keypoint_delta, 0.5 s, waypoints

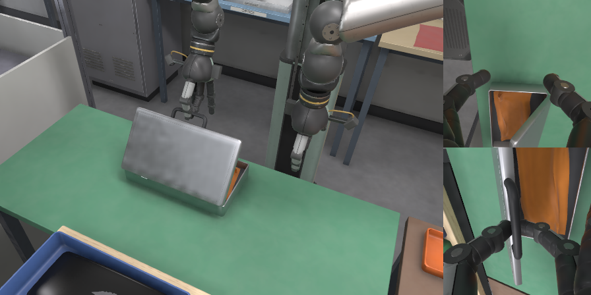R -62 591 780, -17 91 -39, 37 42 83, 2, tips 0 -12 143, 23 85 143, 0 7 145, -23 85 142. L 199 595 641, 0 100 0, -43 0 -90, 59, tips 0 39 145, 23 -103 129, 0 -38 147, -23 -103 129. Base. Camera 799, 2 67 74, 100 -3 0

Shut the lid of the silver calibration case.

R526577565493489484495496490t500498500i500510493m500501500r500503497 L499500501499499495503499503t500500500i500500500m500500500r500500500 B500500500
